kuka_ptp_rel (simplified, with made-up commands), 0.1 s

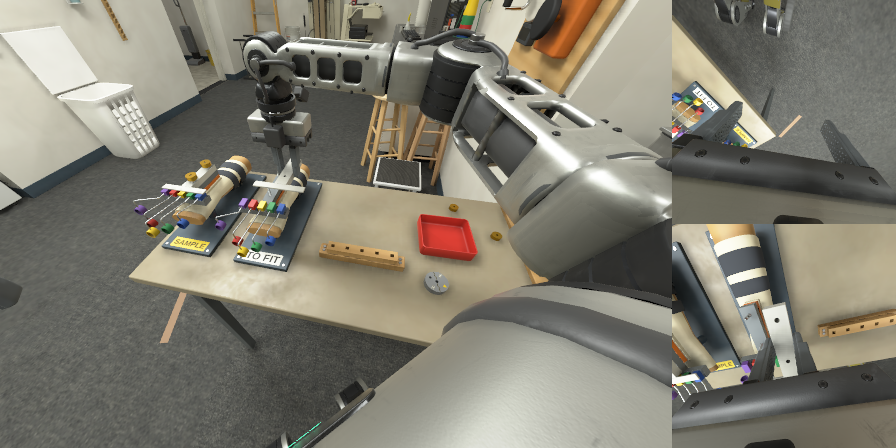R joints 96 30 -93 73 -85 92 86, 540 -171 988, 0 0 -100, -68 -74 0, 25. L joints -30 126 50 122 -56 85 -125, 334 227 1095, 0 0 -100, 0 100 0, 110. Torso joints 406. Base. Head -31 47. Camera 108 -41 1279, 59 -35 -73, -51 -86 0

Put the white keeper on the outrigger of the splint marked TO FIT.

R: PTP_REL {A1 -0.44, A2 -3.75, A3 -0.04, A4 -5.03, A5 -0.15, A6 -0.13, A7 -1.29}
R: GRIP(11.8)
L: PTP_REL {A1 -0.09, A2 -0.09, A3 -0.08, A4 -0.11, A5 -0.08, A6 0.01, A7 -0.17}
